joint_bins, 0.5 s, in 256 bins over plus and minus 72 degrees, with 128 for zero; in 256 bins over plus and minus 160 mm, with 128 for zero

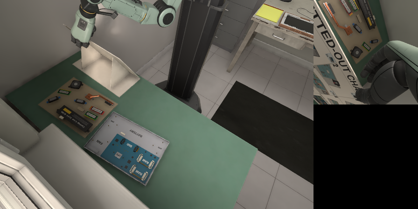R joints 32 19 102 -14 -99 -54, 492 -354 279, -43 -50 -75, 87 0 -50, 26, tips 20 33 149, 27 78 150, 5 78 150, -16 79 145. Torso joints 814. Base. Camera 991 291 836, -52 -24 -82, -51 86 7

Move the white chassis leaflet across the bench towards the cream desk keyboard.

130 122 125 129 137 128 39 128 131 128 128 125 128 128 125 128 128 126 128 128 128 128 128
